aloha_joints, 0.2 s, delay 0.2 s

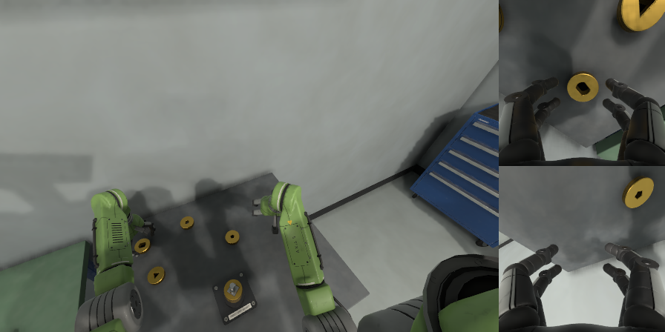R joints -4 -22 53 88 144 111 68, 538 -168 140, 47 3 -88, 15 98 12, 69, tips 18 -43 146, 18 43 146, -18 43 147, -18 -42 146. L joints 16 9 42 48 138 123 92, 550 332 43, 0 0 -100, -87 49 0, 70, tips 18 43 147, 18 -43 146, -18 -43 146, -18 43 146. Torso joints 820. Base. Camera 115 -15 792, 71 -14 -69, -19 -98 0
[0.281, 0.157, 0.733, 0.840, 2.402, 2.142, 1.604, 0.56, 0.018, 0.043, 0.147, 0.018, -0.043, 0.146, -0.018, -0.043, 0.146, -0.018, 0.043, 0.146, -0.061, -0.379, 0.921, 1.541, 2.514, 1.943, 1.183, 0.55, 0.018, -0.043, 0.146, 0.018, 0.043, 0.146, -0.018, 0.043, 0.147, -0.018, -0.042, 0.146, 0.820, 0.000, 0.000, 0.000]

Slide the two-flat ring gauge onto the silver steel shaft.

[0.287, 0.175, 0.674, 0.835, 2.443, 2.070, 1.639, 0.36, 0.018, 0.030, 0.147, 0.018, -0.030, 0.146, -0.018, -0.030, 0.146, -0.018, 0.030, 0.146, -0.061, -0.379, 0.921, 1.540, 2.514, 1.943, 1.183, 0.56, 0.018, -0.043, 0.146, 0.018, 0.044, 0.146, -0.018, 0.044, 0.147, -0.018, -0.043, 0.146, 0.820, 0.000, 0.000, 0.000]
